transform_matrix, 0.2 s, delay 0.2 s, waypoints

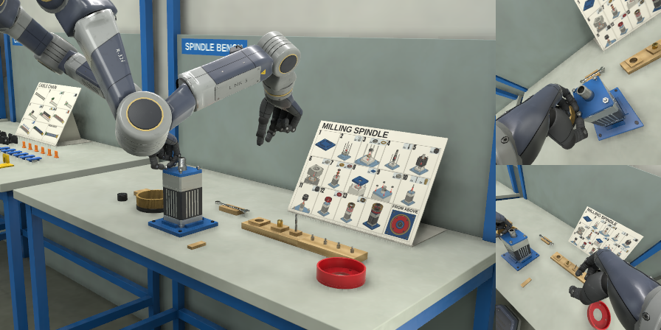R 464 -349 1153, -8 33 -94, 96 26 1, 12, tips 15 28 125, 15 66 125, 6 44 74, -10 40 66, -21 39 60. L 479 36 1010, 0 0 -100, -99 -13 0, 7, tips 18 -31 106, 18 -61 107, 6 -44 65, -10 -41 58, -22 -40 52. Base. Camera -478 -1222 1382, 70 68 -22, 70 -71 1
right matrix: -0.249 0.965 -0.084 0.464 0.907 0.263 0.330 -0.349 0.340 0.006 -0.940 1.153; gripper: 0.012; thumb: 0.015 0.028 0.125; index: 0.015 0.066 0.125; middle: 0.006 0.044 0.074; ring: -0.010 0.040 0.066; little: -0.021 0.039 0.060
left matrix: 0.129 -0.992 0.001 0.479 -0.992 -0.129 -0.001 0.036 0.001 -0.001 -1.000 1.010; gripper: 0.007; thumb: 0.018 -0.031 0.106; index: 0.018 -0.061 0.107; middle: 0.006 -0.044 0.065; ring: -0.010 -0.041 0.058; little: -0.022 -0.040 0.052
base: 0.000 0.000 0.000

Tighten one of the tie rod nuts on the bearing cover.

right matrix: -0.249 0.965 -0.084 0.465 0.907 0.263 0.330 -0.349 0.340 0.006 -0.940 1.152; middle: 0.006 0.044 0.075; ring: -0.010 0.041 0.065; little: -0.021 0.039 0.059
left matrix: 0.824 -0.566 0.001 0.479 -0.566 -0.824 -0.004 0.033 0.003 0.003 -1.000 1.010; gripper: 0.003; thumb: 0.018 -0.035 0.106; index: 0.019 -0.058 0.108; middle: 0.006 -0.043 0.075; ring: -0.010 -0.040 0.066; little: -0.021 -0.039 0.060
